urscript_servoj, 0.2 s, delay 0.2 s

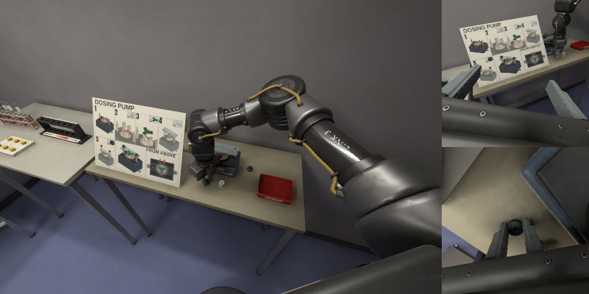R joints 93 3 -117 80 -64 7 -41, 544 -63 874, 0 0 -100, 49 -87 0, 24. L joints 12 101 -57 106 33 40 -119, 446 468 1083, 63 -76 -15, -76 -56 -34, 110. Torso joints 769. Head -14 44. Camera 129 -19 1468, 70 -17 -70, -24 -97 0
servoj([1.6169, 0.0591, -2.0431, 1.4020, -1.1174, 0.1239, -0.7238]) # right
rq_move(199) # right
servoj([0.2071, 1.7556, -0.9994, 1.8538, 0.5824, 0.7045, -2.0809]) # left
rq_move(0) # left
set_torso([0.769])
set_head([-0.2433, 0.7695])

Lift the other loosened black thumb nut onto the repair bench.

servoj([1.6158, 0.0584, -2.0435, 1.4029, -1.1170, 0.1217, -0.7222]) # right
rq_move(163) # right
servoj([0.2072, 1.7566, -1.0000, 1.8548, 0.5835, 0.7043, -2.0805]) # left
